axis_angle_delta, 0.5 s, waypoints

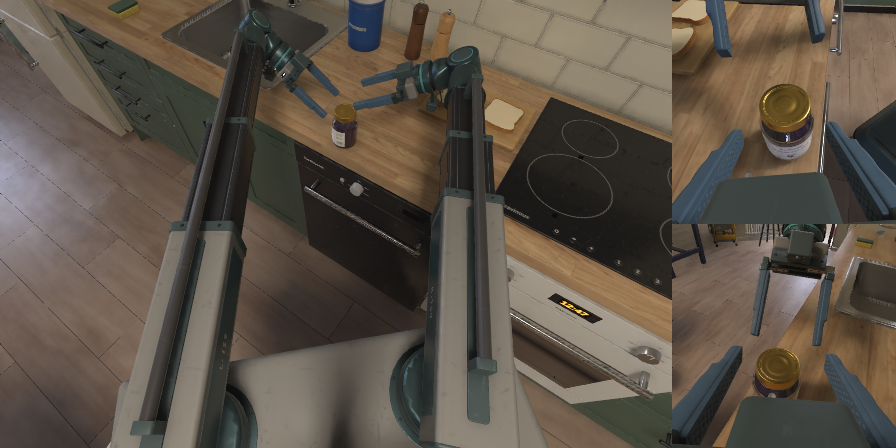R 722 -194 1075, 37 82 -44, 91 -41 0, 80. L 762 -114 1029, -39 -67 -63, -87 50 0, 80. Camera 30 -12 1628, 51 -9 -85, -17 -99 0

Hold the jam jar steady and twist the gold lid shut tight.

right position: 0.0 0.0 -6.8; rotation: 0.91 -0.41 0.01 1.0
left position: 0.0 0.0 -6.8; rotation: -0.88 0.47 0.04 1.1
